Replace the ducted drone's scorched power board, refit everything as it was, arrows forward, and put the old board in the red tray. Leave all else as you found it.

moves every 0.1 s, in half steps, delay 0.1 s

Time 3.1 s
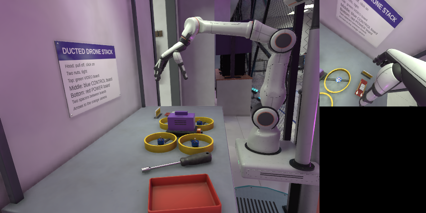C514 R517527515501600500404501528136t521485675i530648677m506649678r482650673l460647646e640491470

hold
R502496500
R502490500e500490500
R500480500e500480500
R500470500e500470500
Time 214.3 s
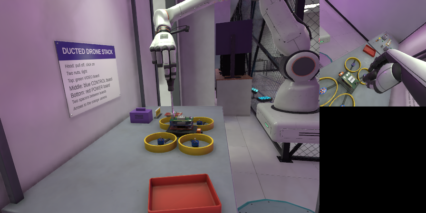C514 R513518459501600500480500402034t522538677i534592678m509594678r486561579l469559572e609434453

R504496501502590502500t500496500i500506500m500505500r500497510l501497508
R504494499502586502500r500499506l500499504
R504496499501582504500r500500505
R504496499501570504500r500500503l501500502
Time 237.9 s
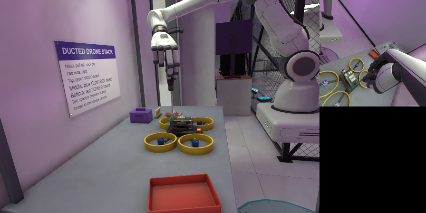C514 R513518458500600500512500401029t522539677i535589678m509590678r485561579l469560573e600439455

R502496500498544500500t500498500i500502500m500502500
R504496501498560502500t500494500i500508500m500508500r500499502l500499502
R504496501500578502500t500493500i499510500m500509500r500498506l501497504
R504496501500590502500t500496500r501495507l501497508
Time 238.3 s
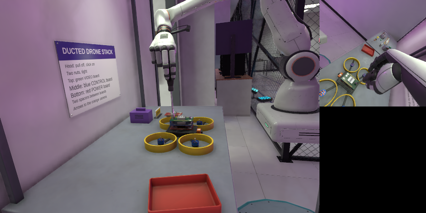C514 R513518459501600500474500403038t521535677i535594678m509595678r485560581l468559574e611433452

R504496499500590502500r500498508l501499504
R504496499502584502500l501500502
R504496499502578502500r500501505l501500502
R502496498501568504500r500500503l500500502
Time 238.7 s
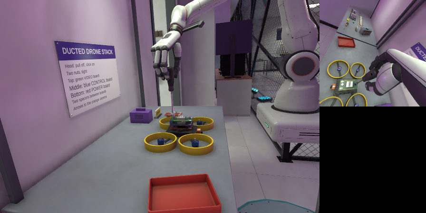C514 R513518458502600499421501439046t521533677i534600678m509600678r486557589l469557579e629428444

R502496500501558504500r500500503l500500502
R504498499502554502500r500500503l500500502
R504498499502552500500r500500502
R502498498502548500500l501500502
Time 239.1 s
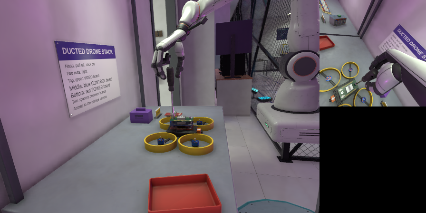C514 R513518458501600499402500480046t521533677i534600678m509600678r486557593l469557582e640428439

R502498500502542500500l501499501
R502500500502542500500l501499501
R502500498502542500500l501499501
R500498498502542500500
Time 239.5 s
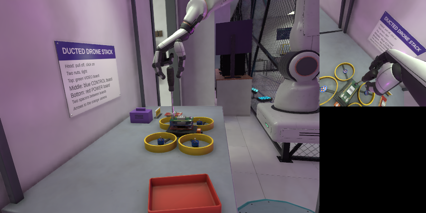C514 R513518458500600499401500513046t521533677i534600678m509600678r486557594l470556584e644428438

R500498498502542500500
R502500500500542500500
R502500500500542498500
R500500500502544498500
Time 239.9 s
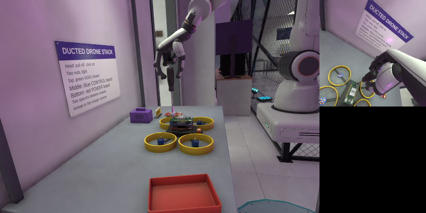C514 R513518458499600499410500544046t521533677i534600678m509600678r486557594l470556584e644428439

R500500498502554498500
R502500500502566498500
R500500500500576498500
R500500500500584498500
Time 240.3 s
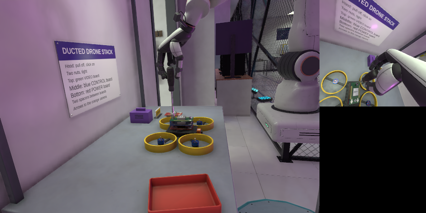C514 R513518458499600499433500574046t521533677i534600678m509600678r486557594l470556584e639428439

R500502500501594496500
R500502500501598496500
R500502500501600496500
R502502500499602496500
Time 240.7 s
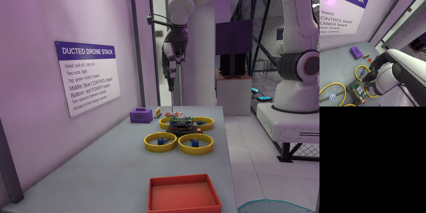C514 R513518459498600500504500600046t521533677i534600678m509600678r486557594l470556584e615431436

R502504500497604495500t500502500i500499500m500498500
R502504502497604495500t500505500i500495500m500495500
R502504500499602496500m500495500
R502502500499586496500t500501500i499500500m500499500
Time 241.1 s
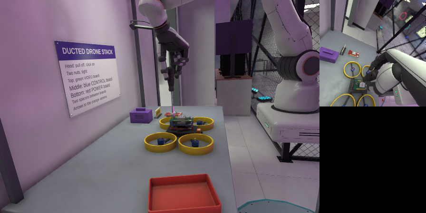C514 R513518459499600500574501568040t522536677i534597678m509597678r486557594l470556584e593441438

R502502500496564497500t500505499i500498500m500497499r500500498l500500499
R502500502496540499500t500503500i500496500m500496500r500499500l500500501
R504500501498520500500t500504500m500495500r500500501l500500501
R504500501498508500500t500502500i500495500m500496500r500500501l500500501
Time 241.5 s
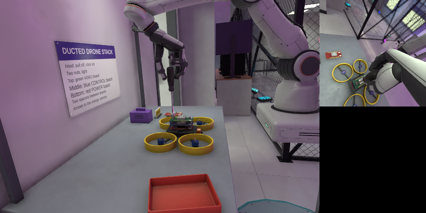C514 R513518459499600500595500531032t522540676i533594678m509593678r486557593l470555584e586446441

Rt500503500i500495500m500495500
Rt500503500i500495500m500495500
Rt500499500i500501500m500495500
R502498500500498500500t500501500i500499500m500499500
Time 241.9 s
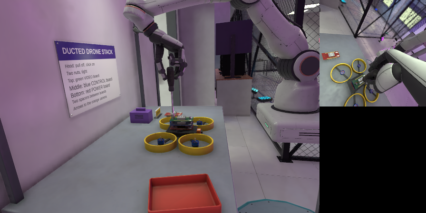C514 R513518458500600500596500529027t522541677i534589678m509588678r486557594l469555585e586446441

R502498500500480500500t500509498i499496499m500497499r500500498l501500498
R502498500500458500500t501515496i499493498m500496497r500500496l501501496
R504496501502432500500t500511497m500496498r500500496
R504494501502408502500t500511497m499495498r500500496l501501496
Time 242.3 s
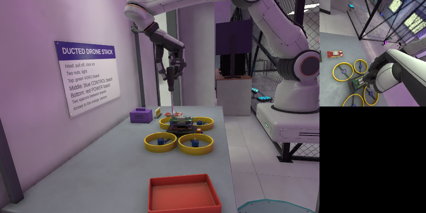C514 R513518459500600499587500550024t522543676i533589678m509588678r486557591l470556582e591443438

R504492499502398502500t501513497i499492498m499493498r500500496l501501496
R502492500502396502500t501515496m499493497r500500496
R502494500502396502500t501516496i499491498m500492497r500501496l500501497
R504492501501398504500t501517496r500501496l500501497
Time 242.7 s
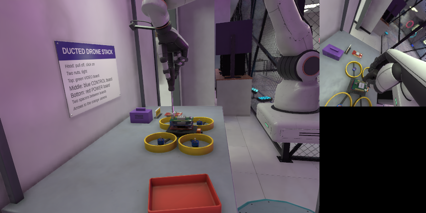C514 R513518458501600499528500596024t521543676i534588678m508587678r486557587l470557578e611433436

R504492501501400504500r500501496l500501497
R504492503501400504500r499501496l500501497
R504492503501404504500
R504492501499418504500i498491497r499502498l500501498
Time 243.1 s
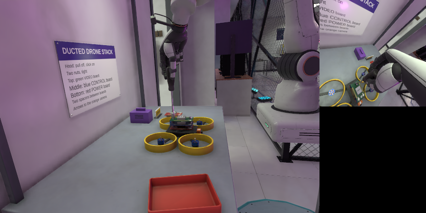C514 R513518458502600500453501588024t521543676i534588678m509587678r486558582l469559574e634428439

R504492503499430504500
R504494503499436504500
R504494503499444504500t502517495r500502499
R501494504499452504500
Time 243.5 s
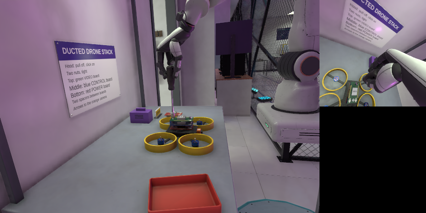C514 R513518458502600500415501552024t521543676i534588678m509587678r486560580l469560573e643428439

R501494504499456504500
R501494504497458504500
R501494504498458502500
R501496504500458502500
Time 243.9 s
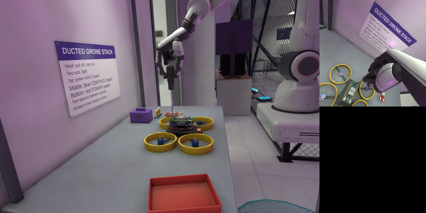C514 R513517458501600500402500521024t522543676i534589678m509587678r486561580l469560572e644428438

R502496502500458502500
R502496502498458502500
R502496502498458502500
R502496502498456502500
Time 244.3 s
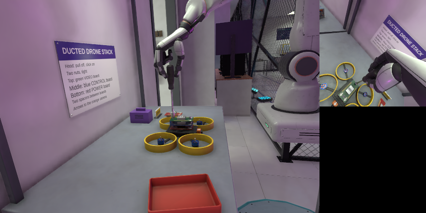C514 R513517458500600501401500489024t522543676i534589678m509587678r486561580l469560572e641428439

R500496502498452500500
R500498502498444500500
R500498502498438502500
R502496502498434502500
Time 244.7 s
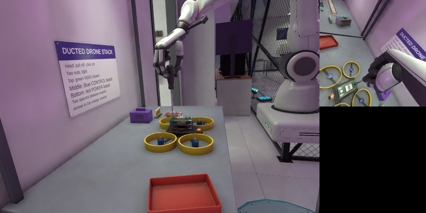C514 R513517458500600501413500451024t522543676i534589678m509587678r486561580l469560572e631428443

R502496502500424500500
R502496502500416498500
R502496500498412498500
R502494500498406498500
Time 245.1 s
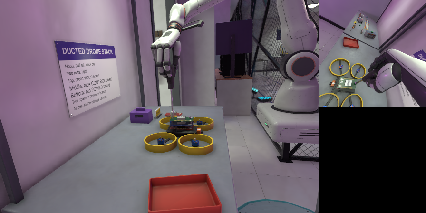C514 R513516458498600501454500411024t522543676i534589678m509587678r486561580l469560572e615432450

R500492500499412496500
R500494500499430496500
R502494500499452496500
R504492499501478496500
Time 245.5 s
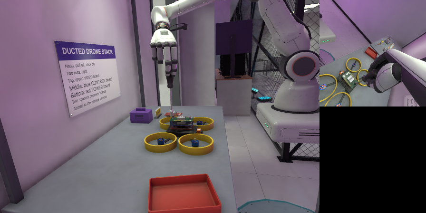C514 R513515459498600500512500401024t522543676i534589678m509587678r486561580l469560572e600439455

R502484498
R501472494
R502466492502500498500
R502462492
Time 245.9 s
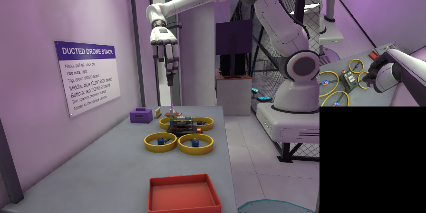C514 R513511458499600500518500402024t522543676i534589678m509587678r486561580l469560572e599439454

R502468492502500498500
hold
R502496498
hold
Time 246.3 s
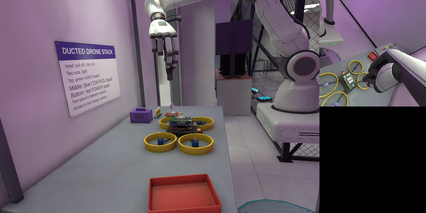C514 R513506457500600502518502402024t522543676i534589678m509587678r486561580l469560572e599439454

hold
R498496489
R493498474500502502500
R484500450
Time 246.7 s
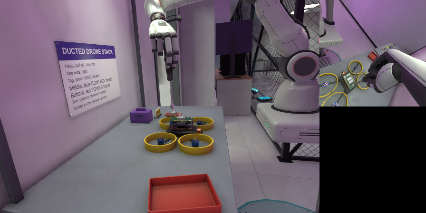C514 R512506455500600502518502402024t522543676i534589678m509587678r486561580l469560572e598439453

R476498430
R469498412500502500500
R469500406
R467500401500502502500
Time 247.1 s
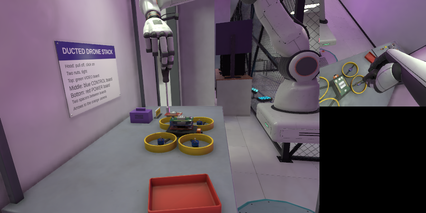C514 R506507439501600502516502401024t522543676i534589678m509587678r486561580l469560572e595440448

R467500403497504504500
R465500403
R465500403497502504500t501516495
R467500403498502502500
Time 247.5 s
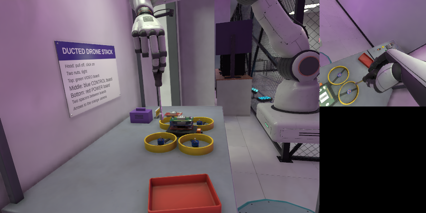C514 R497507418501600502514502401024t522543676i534589678m509587678r486561580l469560572e589444442

R467500401498504502500
R467500403
R466500407497502504500
R466512409497502504500
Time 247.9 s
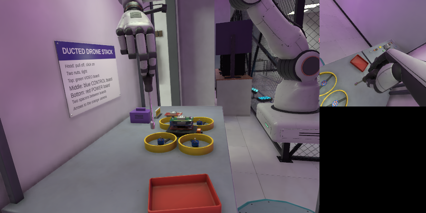C514 R489508397501600503512502401024t522543676i534589678m509587678r486561580l469560572e581450434

R470532416
R481562445497502504500
R491584476
R499590496
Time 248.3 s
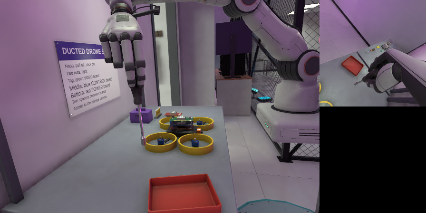C514 R483518382500600502511502401024t522543676i534589678m509587678r486561580l469560572e576456429

R502584500
R502560502
R501536504
R502512502
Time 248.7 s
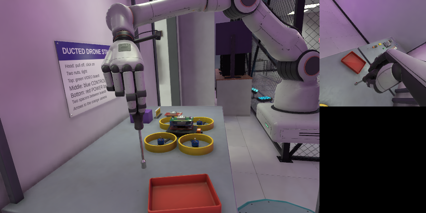C514 R483534381500600502511502401024t522543676i534589678m509587678r486561580l469560572e575457429

R504500503
hold
hold
hold
